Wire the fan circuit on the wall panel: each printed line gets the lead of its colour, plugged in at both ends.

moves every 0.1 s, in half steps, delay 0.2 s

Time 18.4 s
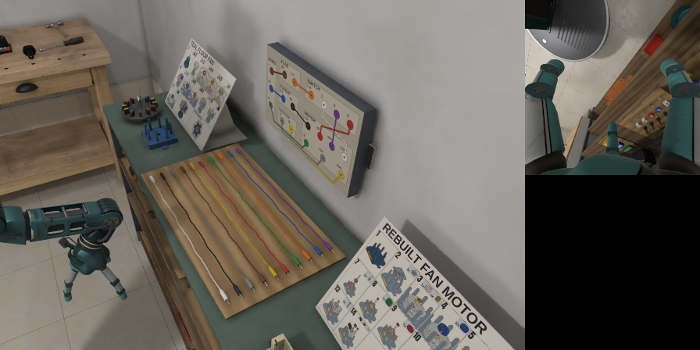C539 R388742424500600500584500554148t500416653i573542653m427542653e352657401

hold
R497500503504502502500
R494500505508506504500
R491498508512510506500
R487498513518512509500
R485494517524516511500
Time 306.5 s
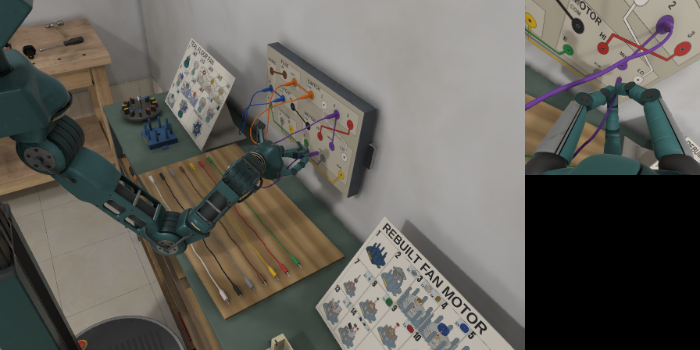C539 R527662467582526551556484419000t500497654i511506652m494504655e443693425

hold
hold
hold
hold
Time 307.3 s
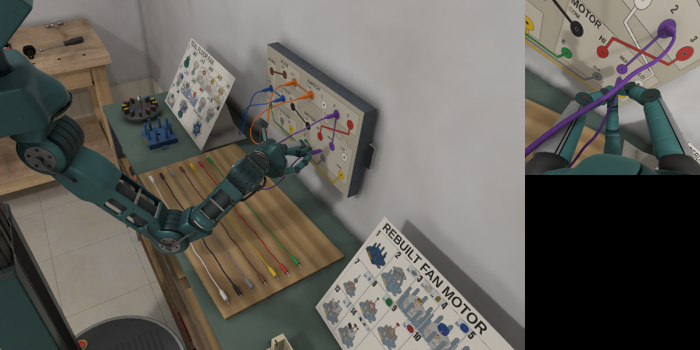C539 R528662469582525551556483419000t500497654i511506652m494504655e444692426

R517500512
R512500508
R509502505
R508502504500502500500
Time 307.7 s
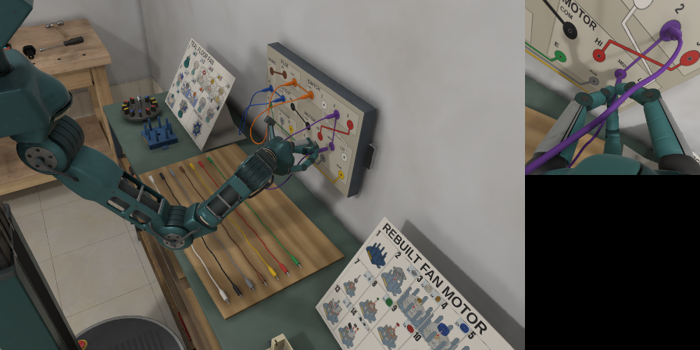C539 R533662471582525551556483419000t500497654i511506652m494504655e447690427

R508500504
Rt500509495i492496496m514492492
R505500503t500510495i491495495m515491491
R505502503t500511494i490494494m516490490
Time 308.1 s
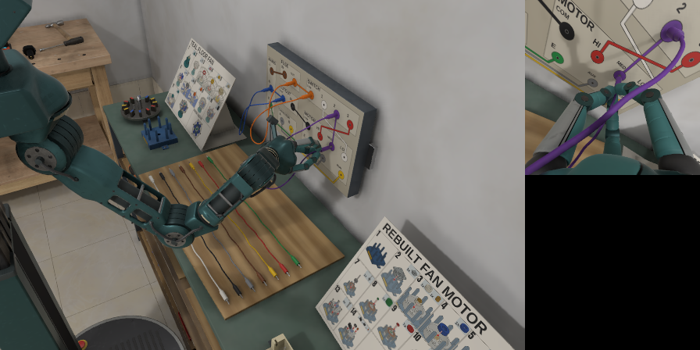C539 R534662472583525551555483418000t500497654i511506652m494504655e448689428

Ri489494494m518490489
Rt500512493i488493493m519489488
Rt500513493i487493493m520489487
Ri486492492m521488486
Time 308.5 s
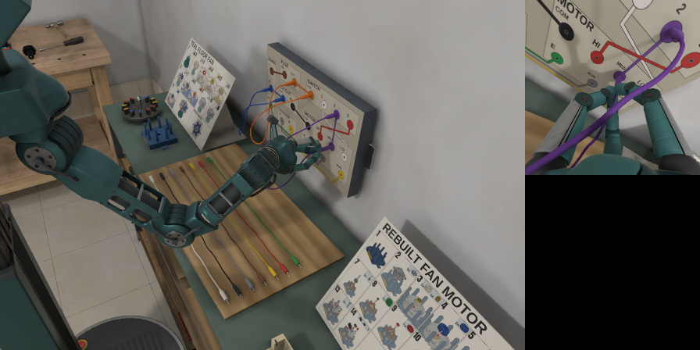C539 R534662472583525550555483418000t500497653i511506652m494504656e448689428

Rt500514492
Rt500516491i485491491m524486484
R509502505t500516490i484491489m525485482
R513502507t500517490i483490489m526485481
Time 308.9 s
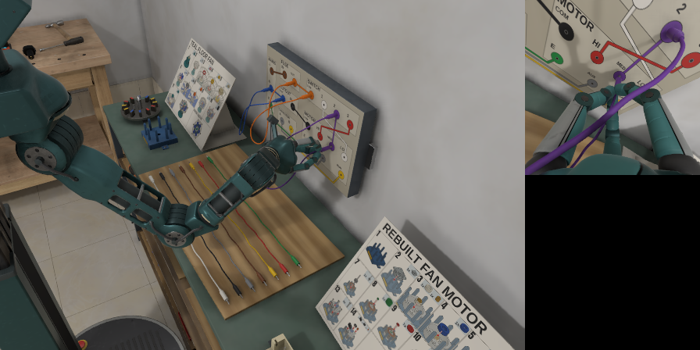C539 R534662472583525550555483418000t500497653i510506652m492504656e448689428

R516504510t500518489i482490488m527484480
R516504510t500518489i481489488m527484480
R519506513t500518489i480488487m528484479
R524506517t500519488i479488486m529483478
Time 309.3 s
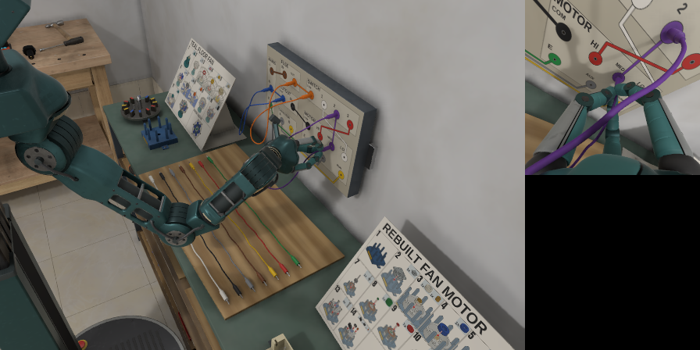C539 R536662472583525550555483418000t500499653i510506651m494504655e449688428

R528508519t500519487i478487485m531482476
R536510522t500520487i478487485m532482475
R537510524t500521486i477486484m532481474
R537510524i476486484m533481473
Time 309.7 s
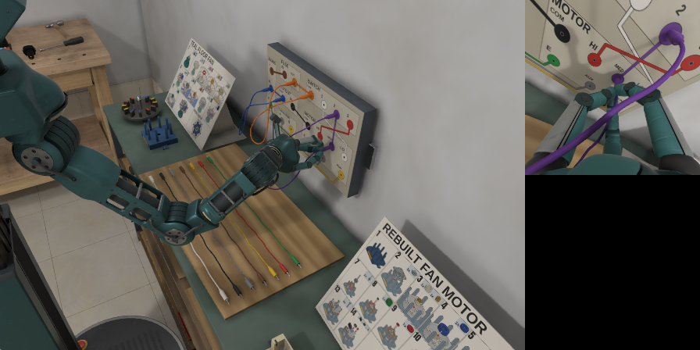C539 R536661473583525550555483418000t500499652i510506651m493504656e449688429

R539510523t500522485i475486482m534481471
Rt500523484i474485481m535480470
Rm536479469
Rt500524483i473484480m536479468
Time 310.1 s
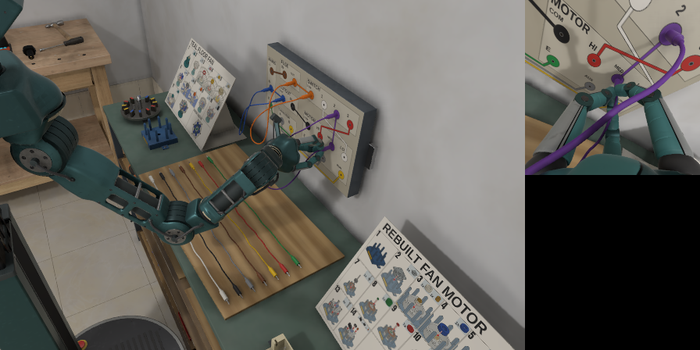C539 R536661473583525550555483418000t500499652i510506650m493504656e449687429

Rt500525483i472484480m537479467
Rt500525482i471483478m538478465
hold
R535510521t500526481i470482477m539477463
R519508511
